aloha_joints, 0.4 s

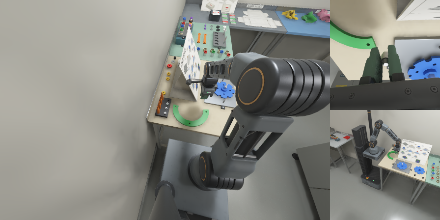R joints -8 15 116 -5 50 -87, 450 39 104, -1 -7 -100, 99 15 -2, 14. Torso joints 480. Base. Head 12 60. Camera 5 180 641, 49 10 -87, 21 -98 0
[-0.135, 0.269, 2.021, -0.095, 0.874, -1.526, 0.15, 0.480, 0.000, 0.000, 0.000, 0.210, 1.049]

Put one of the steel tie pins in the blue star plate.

[0.028, 0.489, 1.756, -0.059, 0.874, -1.590, 0.00, 0.480, 0.000, 0.000, 0.000, 0.209, 1.048]
